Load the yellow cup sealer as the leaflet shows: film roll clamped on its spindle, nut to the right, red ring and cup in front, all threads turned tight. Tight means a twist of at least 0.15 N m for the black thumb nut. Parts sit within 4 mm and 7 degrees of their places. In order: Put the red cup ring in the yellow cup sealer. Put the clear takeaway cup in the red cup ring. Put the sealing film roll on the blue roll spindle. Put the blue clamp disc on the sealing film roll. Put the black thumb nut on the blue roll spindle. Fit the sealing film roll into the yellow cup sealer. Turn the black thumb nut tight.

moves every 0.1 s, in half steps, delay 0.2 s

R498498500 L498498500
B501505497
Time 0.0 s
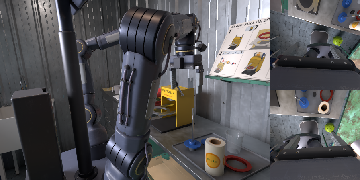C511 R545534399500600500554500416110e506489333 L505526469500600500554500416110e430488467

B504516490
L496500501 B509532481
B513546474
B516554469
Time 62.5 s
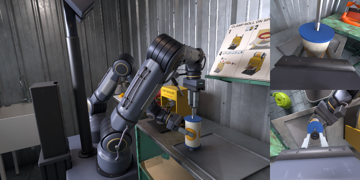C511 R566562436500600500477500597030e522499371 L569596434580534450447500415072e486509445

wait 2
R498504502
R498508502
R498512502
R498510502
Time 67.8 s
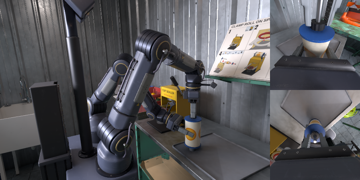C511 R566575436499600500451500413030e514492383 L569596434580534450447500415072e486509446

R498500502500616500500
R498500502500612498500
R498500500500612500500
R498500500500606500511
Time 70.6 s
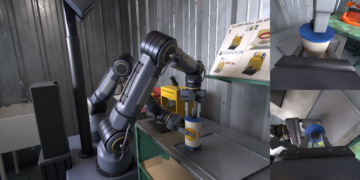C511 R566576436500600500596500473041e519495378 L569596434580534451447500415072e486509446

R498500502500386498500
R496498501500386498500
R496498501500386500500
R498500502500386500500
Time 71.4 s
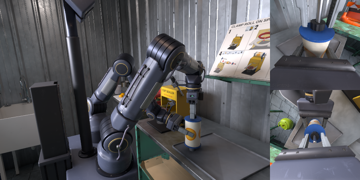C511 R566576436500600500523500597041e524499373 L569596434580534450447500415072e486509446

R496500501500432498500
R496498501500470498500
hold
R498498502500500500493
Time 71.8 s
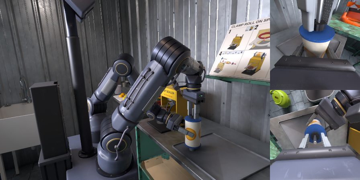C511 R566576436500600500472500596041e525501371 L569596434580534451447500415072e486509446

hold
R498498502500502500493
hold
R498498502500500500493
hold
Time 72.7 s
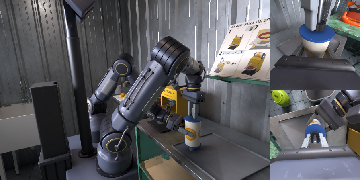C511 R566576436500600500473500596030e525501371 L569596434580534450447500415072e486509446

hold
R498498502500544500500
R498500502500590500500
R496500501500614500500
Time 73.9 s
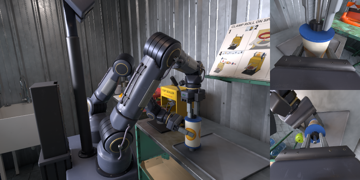C511 R566576436500600500599500514030e520496377 L569596434580534450447500415072e486509446

R498500502500614500500
R496500501500614500500
R496500501502616500500
R498500502502612500500
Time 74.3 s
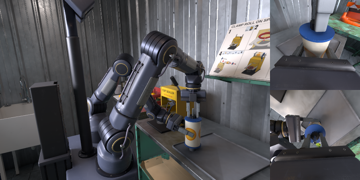C511 R566576436500600499585500447030e518494380 L569596434580534450447500415072e486509446

R498500502500614500500e494498507
R498500502500614500500
R498500502500614500500
R498500502500616498500
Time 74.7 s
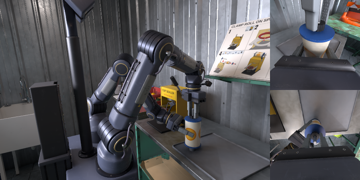C511 R566576436500600499512499401030e516493382 L569596434580534450447500415072e486509446

R498500502500614498500
R498500502500616498500
R498500500500614498500
R498500502500614498500
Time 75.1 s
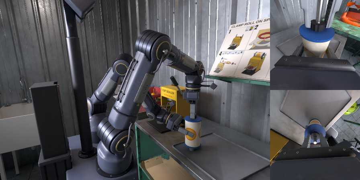C511 R566576436500600499436499423030e514492384 L569596434580534450447500415072e486509446

R498500502500614498500
R498500502500614498500
R498500502500608498511
R498500500500570498500
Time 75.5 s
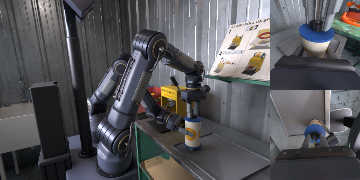C511 R566576436500600500402500483030e511491387 L569596434580534450447500415072e486509446

R498498500500528500500
hold
hold
R498500502500498498500
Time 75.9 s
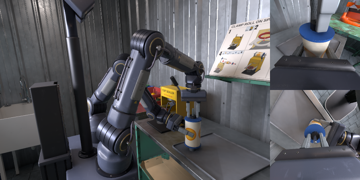C511 R566576436499600500403499525041e511491388 L569596434580534450447500415072e486509446

R498498502500492498500
R498498502500454500500
R498498502500414500500
R498500502500390500500
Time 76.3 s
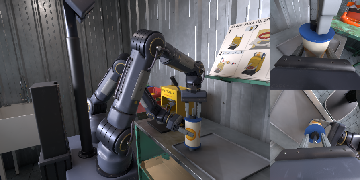C511 R566576436500600500402500520041e511491388 L569596434580534450447500415072e486509446

R496498501500386500500
R496498499500384500500
R498498500500386500500
R498498502500384500500
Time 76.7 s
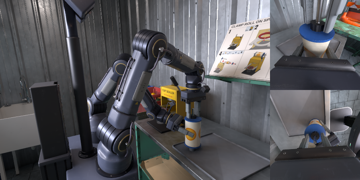C511 R566576436500600500415500448041e513492385 L569596434580534450447500415072e486509446

R498498502500386500500
R496498501500386500500e516508483
R498498500500386500500
R498500500500384500500
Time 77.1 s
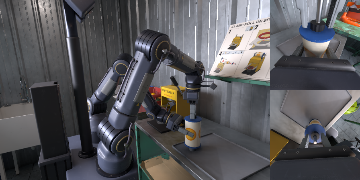C511 R566576436500600500479500402041e515493382 L569596434580534450447500415072e486509446

R498500502500388500500
R496498501500388500500
R498498502500388500500
R498498502500384500500
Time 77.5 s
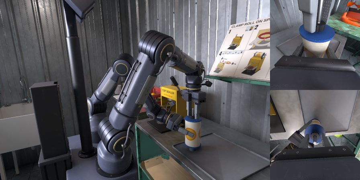C511 R566576436500600500563500423041e517494380 L569596434580534450447500415072e486509446

R498498502500384500500
R496498501500386500500
R496500501500384500500
R498500502500384500500
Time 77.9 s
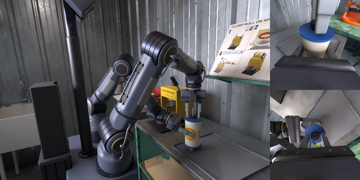C511 R566576436500600500600500493041e519496377 L569596434580534451447500415072e486509446

R498498502500386500500
R498498502500386498500
R498498502500386498500
R498498500500386500500
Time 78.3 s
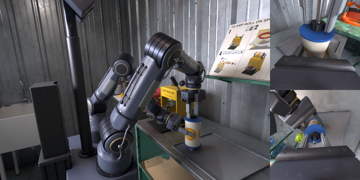C511 R566576436500600500574500567041e522497375 L569596434580534451447500415072e486509446

R498498500500388500500
R496498501500388500500e520516484
R496500501500394500500
R498500502500432500500
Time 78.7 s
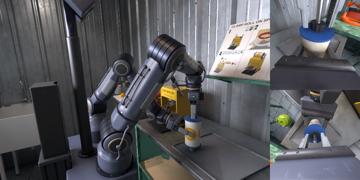C511 R567576436500600500512500599041e524500372 L569596434580534451447500415072e486509445

R498498502500472500500
hold
R498498502500500500493
hold
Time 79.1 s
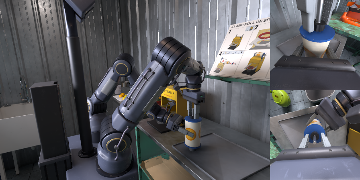C511 R566576436500600500472500596041e526501371 L569596434580534451447500415072e486509445

R498498500500500500493
hold
R496498501500500498493
hold
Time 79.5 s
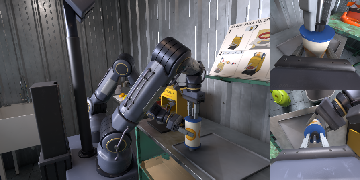C511 R567576436500600500472500596034e526501371 L569596434580534451447500415072e486509445

R498498502500500500493
R498498502
R498498502500500500493
hold
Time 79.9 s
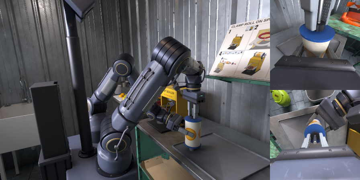C511 R567576436500600500472500596030e526501371 L569596434580534450447500415072e486509446

hold
R498500502500546500500
R498500502500590500500
R496500501500614500500
R496500501500612500500
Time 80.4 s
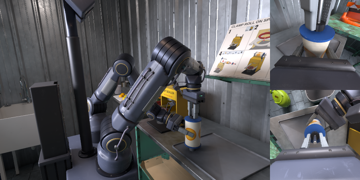C511 R567576436500600500492500600030e525500372 L569596434580534451447500415072e486509446

R496500501500612500500
R498500502500616500500
R498500502500614500500
R498500502500616500500
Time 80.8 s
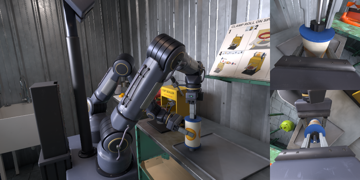C511 R566576436500600500565500576030e522497375 L569596434580534450447500415072e486509445

R498500502500616500500
R498500502500614500500
R498500502500612500500
R496500501500614500500
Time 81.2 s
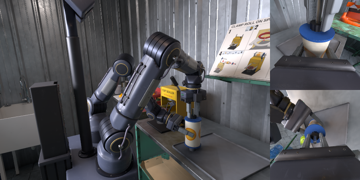C511 R566576436500600500600500494030e519495378 L569596434580534450447500415072e486509446

R496500501500614500500
R498500502500614500500
R498500502500614500500
R498500502500614500500
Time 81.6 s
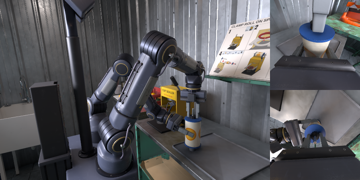C511 R566576436500600500573500431030e517494380 L569596434580534450447500415072e486509445

R498500502500614500500
R498500502500612500500e494498507
R498500502500614498500
R498500502500616498500
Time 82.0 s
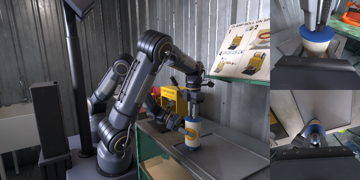C511 R566576436499600500501500400030e515493383 L569596434580534450447500415072e486509446

R498500502500614500500
R498500502500614500500
R498500502500614498500
R496500501500614498500
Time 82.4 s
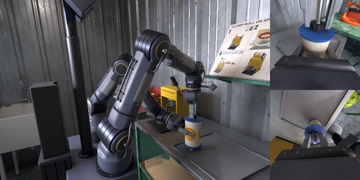C511 R566576436499600500429499430030e513492385 L569596434580534450447500415072e486509446

R498500500500616500500
R498500500500608500511
R498500502500572500500
hold
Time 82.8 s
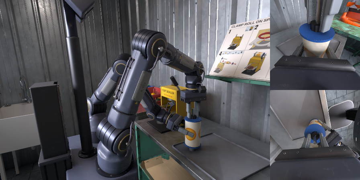C511 R567577436499600500400499503030e511491388 L569596434580534450447500415072e486509446

hold
hold
hold
R496498499500492498500
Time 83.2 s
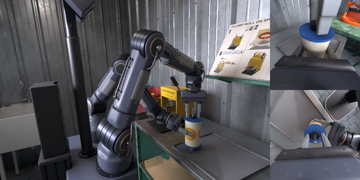C511 R566577436500600500403500524041e511491388 L569596434580534450447500415072e486509446

R496498499500454500500
R498498502500412500500
R500498502500386500500
R498498502500384500500
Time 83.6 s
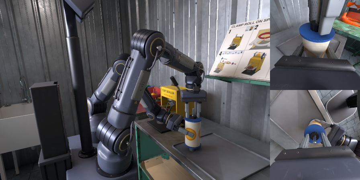C511 R566577436500600500400500493041e511491387 L569596434580534451447500415072e486509446

R496496499500382500500
R496498501500380500500
R498498502500382500500
R498498502500382500500
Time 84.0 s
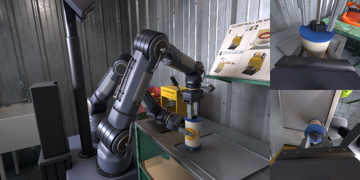C511 R566576436500600500438500421041e513492384 L569596434580534451447500415072e486509446

R498498500500382500500
R498498500500382500500e516508483
R498498502500380500500
R498498502500384500500
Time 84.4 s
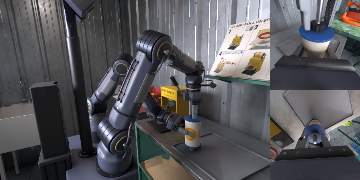C511 R566576436500600500518500402041e516493381 L569596434580534451447500415072e486509445

R496498501500382500500
R496498499500382500500
R498500500500380500500
R498500502500380500500
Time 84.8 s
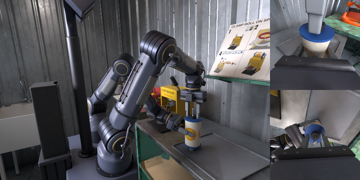C511 R566576436500600500590500456041e518494379 L569596434580534451447500415072e486509445

R498498502500384500500
R498498502500380500500
R498498502500380500500
R498498502500388498500
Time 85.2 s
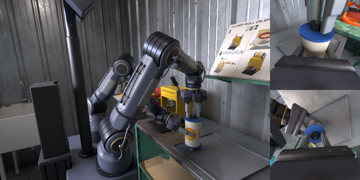C511 R566576436500600500596500527041e520496376 L569596434580534451447500415072e486509445

R498498502500428498500
R496498501
hold
R498498502500500500493
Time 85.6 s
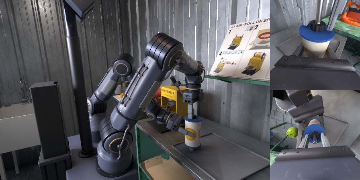C511 R566576436500600500569500572041e522497375 L569596434580534451447500415072e486509445

hold
R498498500500500500493
R496498499500500500493
R496498501500500500493
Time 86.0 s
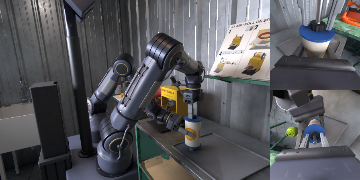C511 R567576436500600500569500572034e522497375 L569596434580534451447500415072e486509445

hold
R498498502500500500493
hold
R498498500500500500493
hold
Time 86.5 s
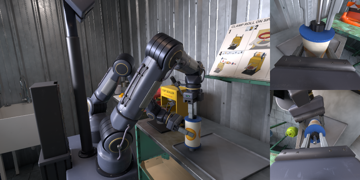C511 R566576436500600500569500572031e522497375 L569596434580534451447500415072e486509445

R498498502500500500493
hold
hold
hold
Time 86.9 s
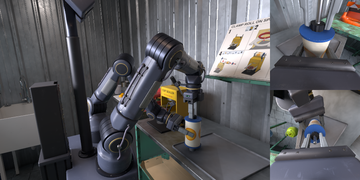C511 R566576436500600500569500572030e522497375 L569596434580534451447500415072e486509446

R498498500500542500500
R498500500500582500500
R496500501498604500500
R496500501498604500500
R498500502500606500500
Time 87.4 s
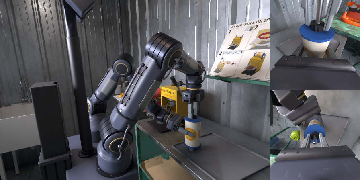C511 R566576436500600500594500535030e520496376 L569596434580534451447500415072e486509445

R498500500500606500500
R498500502500606500500e496498507
R496500501500604500500
R496500501500604500500
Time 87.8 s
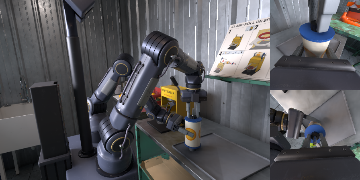C511 R566576436500600500593500462030e518495378 L569596434580534451447500415072e486509445

R496500501500604500500
R498500502500606500500
R498500502500606500500
R498500502500604500500
